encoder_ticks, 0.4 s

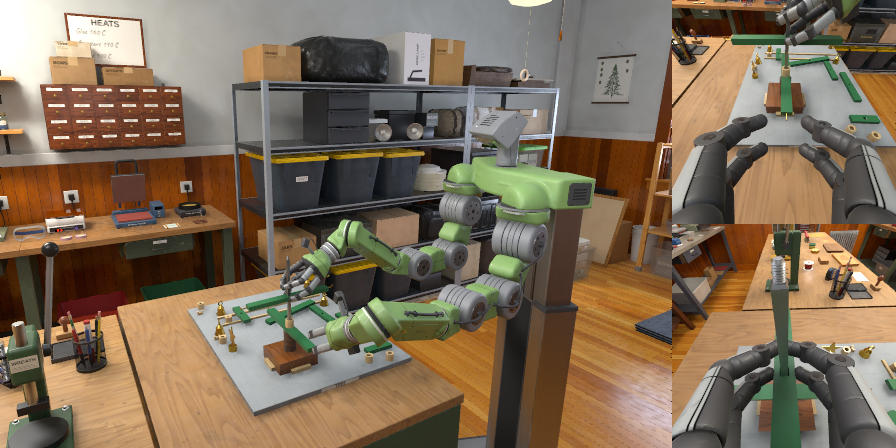R joints -26 16 61 49 20 -81 117, 716 98 237, 78 32 -54, 38 -93 0, 0, tips 19 -7 143, 18 5 142, -18 18 147, -18 -18 147. L joints 34 35 49 24 117 -143 66, 631 318 198, 30 -78 -55, -93 -36 1, 36, tips 18 26 146, 18 -27 147, -18 -27 147, -18 26 147. Torso joints 663. Base. Camera 760 1318 749, -14 -96 -25, -99 15 0
1752,2232,2740,2604,2274,1123,3376,0,19,-7,143,18,5,142,-18,18,147,-18,-18,147,2431,2450,2611,2322,3380,418,2802,36,18,26,146,18,-27,147,-18,-27,147,-18,26,147,663,0,0,2048

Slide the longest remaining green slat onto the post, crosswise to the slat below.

1753,2187,2701,2621,2249,1208,3344,9,19,-13,145,18,13,145,-18,11,145,-18,-11,145,2431,2450,2611,2322,3380,418,2802,37,18,26,146,18,-26,147,-18,-26,147,-18,26,147,663,0,0,2048
